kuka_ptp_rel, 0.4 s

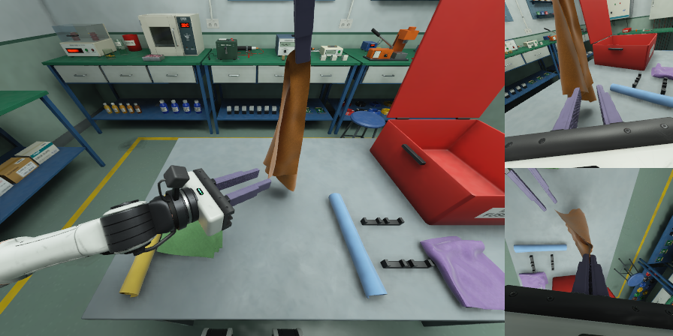R joints 139 7 -105 63 -66 106 -37, 503 -87 1239, 29 -23 -93, 95 -2 30, 2. L joints 42 50 -63 141 -163 40 45, 420 -17 998, 59 -77 -26, -79 -61 1, 33. Torso joints 332. Base. Head 0 45. Camera 151 0 1304, 71 0 -71, 0 -100 0

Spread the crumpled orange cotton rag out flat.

R: PTP_REL {A1 0.04, A2 -0.05, A3 0.02, A4 -0.09, A5 0.01, A6 0.06, A7 -0.04}
R: GRIP(0.2)
L: PTP_REL {A1 -1.87, A2 -5.36, A3 1.94, A4 -3.80, A5 1.33, A6 1.28, A7 -4.35}
